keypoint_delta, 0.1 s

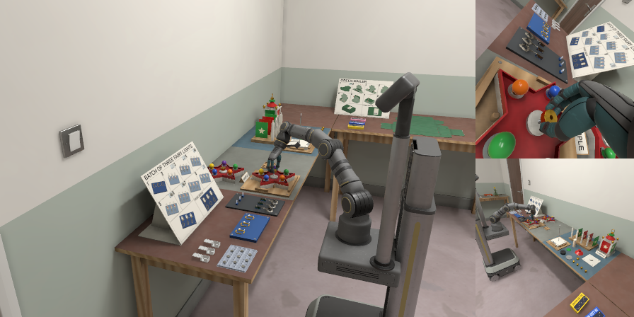R 177 783 1826, 0 100 0, -74 0 -67, 18, tips 13 22 104, 20 52 105, 5 54 105. Base. Camera 1640, 0 37 93, 100 1 0

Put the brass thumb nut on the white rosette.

R501500500487501490510500511t500511498i499496499m500493498 B500500500
